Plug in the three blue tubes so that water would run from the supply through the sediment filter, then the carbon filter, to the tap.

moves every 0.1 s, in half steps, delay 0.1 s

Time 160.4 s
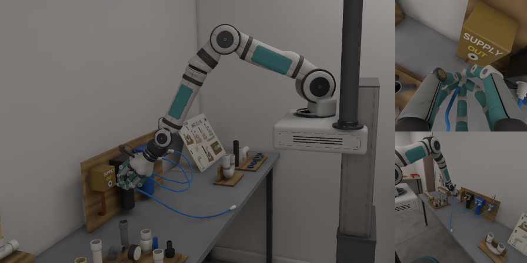C512 R425627607433573509556543571008t500487645i524496647m507511646r496510644l492494643e524496600

hold
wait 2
R496496504500498500500t500525482i462509470m478469468r517472472l529514473
R488494508499496498500t500520487i468507478m482474476r514477480l523512481
R486494507499496498500t500517489i472505482m484477480r511480484l519510485
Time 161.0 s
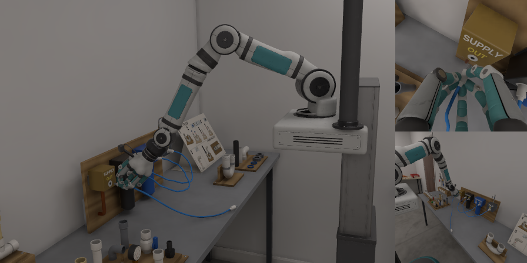C512 R423627608433574508556543571009t500487645i524496647m507511646r496510644l492494643e523496600

R486494507499498498500t500515491i476504485m486480484r510483487l516509488
R488494508t500514493i478504487m487482486r509485489l515509490
R494498505t500513493i480503488m488483487r508486490l513508490
R497500504t500512493i481503489m489484488r507487491l513508491
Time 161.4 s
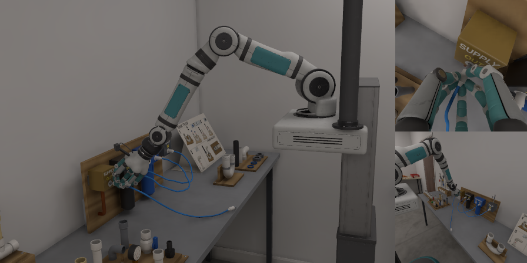C512 R420626609434574507555542572010t500486646i524495647m507511646r495510645l490493644e523497601

R500502504
R500504504t500511494i483503491m490485490r507488492l512508492
R500502504m490486490l511507493
R497498504m490485490l512508492
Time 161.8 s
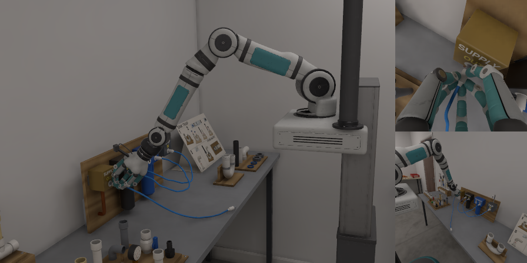C512 R420627609433574507555542572010t500486646i524495647m507511647r495510645l490493645e522498602

R494496505t500513493i481504489m489483488r508486490l514508490
Rt500514492i479504488m488482486r509484488l516509489
R497496504i478504488m487481486r510484488
hold
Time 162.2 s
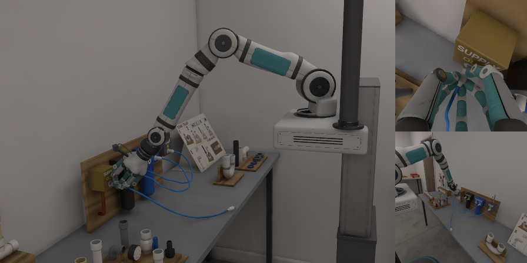C512 R419627609434575507555542572010t500486646i524495647m507511647r494510645l490494645e522499602

Ri479504488
hold
R497496504501500506500
R497496504504502512500
R495494503508506516500
R493492504512508523500
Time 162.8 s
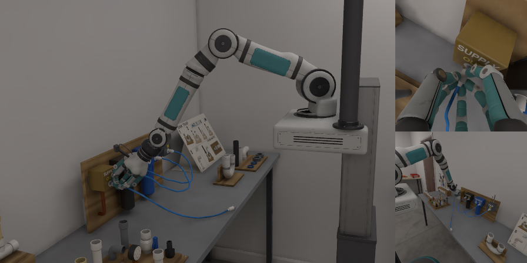C512 R419627609431572508554543572010t500486646i524495647m507511647r494510645l490494645e522499601

R493492504514512529500
R496496502515514530500
R496500502516514532500
R495500503517512534500i489503494m488481485
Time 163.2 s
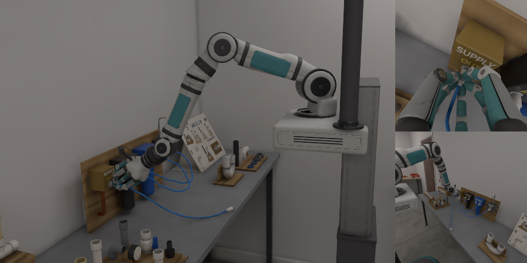C512 R418627610419554522551546573010t500487646i515495642m506511647r494510645l490494645e519505596

R496500504515510535500
R496498504513508536500
R495498507512506534500
R495496507511504530500t500512494i494502497m489484488r508487491l513508492
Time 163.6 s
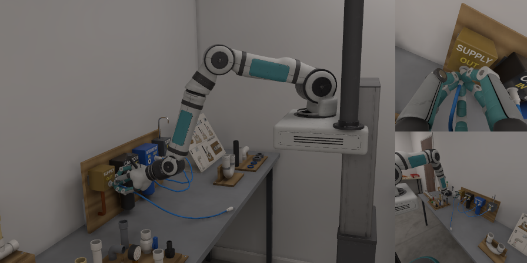C512 R418628609410531532544550575009t500486646i513496641m507511647r495509644l491494644e516517592

R495494507508504525500t500508496i499500500m493489492r504492495l507506496
R492492506506502517500t500505498i504499502m496492496r501496499l503504499
R492490506503502510500
R493490508501502506500i502500501m495492495r502495498
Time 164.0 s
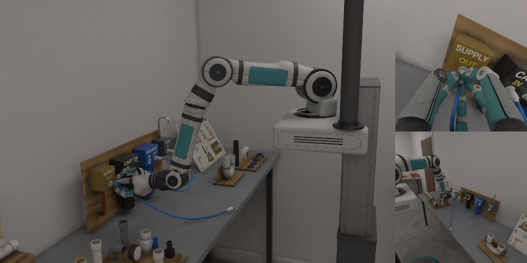C512 R419628609408517534538551577010t500485647i515495643m507511647r494510645l490494644e515523591

Rt500506497
hold
hold
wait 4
R492490506497498495500
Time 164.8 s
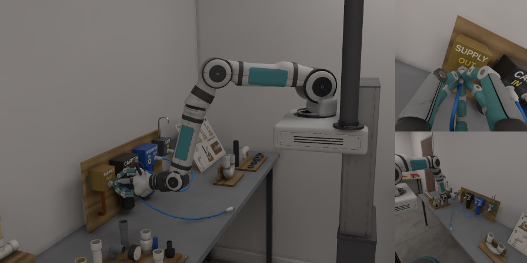C512 R419628609408516535538552577010t500485647i516495643m507511647r494510645l490494644e515523591

R493488508495496489500
R486490512496498493500
R475492513
R468490516
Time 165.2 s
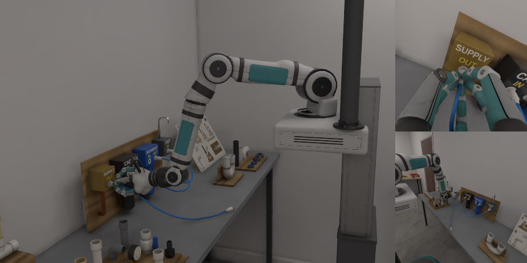C512 R419628610408523532540551576010t500486647i516495643m507511647r494509644l490494644e515520592

R461490520
R461490520
hold
Rt500507496i498501499m494491494r503494497l505505498
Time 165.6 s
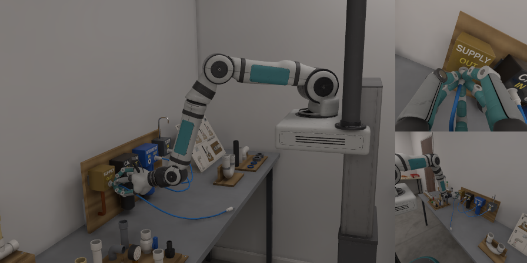C512 R418628610408524532540551577011t500486647i516495643m507511647r494510645l490494644e515520593

Rt500508496i497501499m493490494r504492497l507505498
Rt500509496i496501498m494488493r507491495l510504495
Rt500509496i495501498m493487493r507491494l511504494
R496492506t500510495i494502497m492486492r508490493l512505493
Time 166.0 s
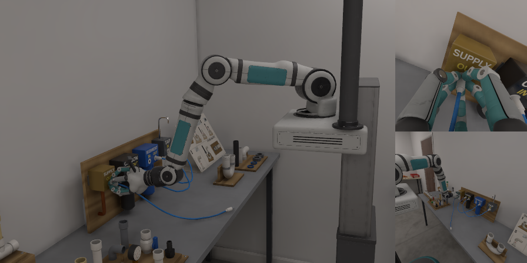C512 R414628612408523532539551576010t500486647i515495643m506511647r493509646l488495646e515521594

R503494501502502504500t500511494i493502497m491485491r509489492l513505492
R508496498503504505500t500512493i492502496m491484489r510488491l515506491
R510496497t500513493i491503495m490483488r510487490l516506490
R508494498t500514492i490503494m489482487r511486489l517506489
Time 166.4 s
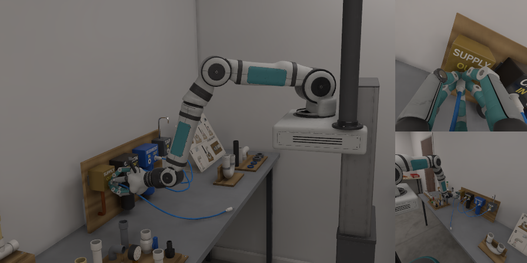C512 R415628611408520534540551576010t500486647i515495643m506511647r493509646l489495646e515522592

R501494502t500515491i489504493m489481486r511485488l518507488
R496496504t500516491i488504492m488480485r512484487l519507487
R489496505t500517490i487504491m487479484r513483486l520507486
R487496506
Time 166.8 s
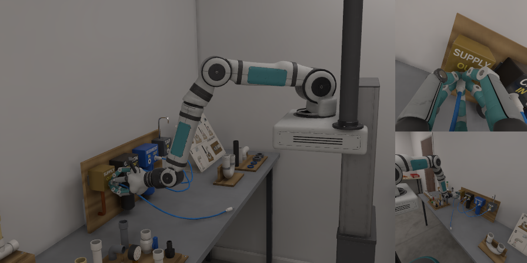C512 R414628611408520534540551576009t500486646i514496643m506511647r493509646l489496646e515522592

R487494506t500518489i486504490m486478482r514482484l522508484
Ri485505490m486477481r514481483
Rt500519488i484505490m486476481r515480483l523509483
Rt500520488i483505489m485475480r516479482l524509482
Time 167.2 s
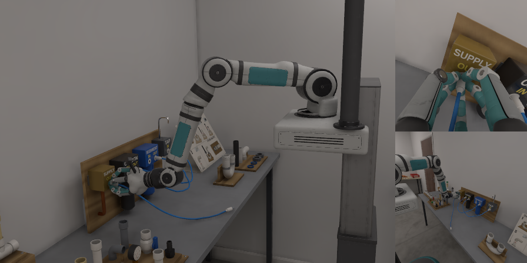C512 R414628611408521534540551576009t500486646i514496642m505511646r493509645l489496646e515523593

R490494507501498502500r516480482
R495496507502492504500t500512492i489503494m491483487r510487489l516506489
R501498506501490506500t500499497i500500501m501497496r501500497l500501497
R500498504500494504500t500492500i507497504m508506500r495509501l490498501
R501496502t500491501i508497504m509508501r494511502l489498501
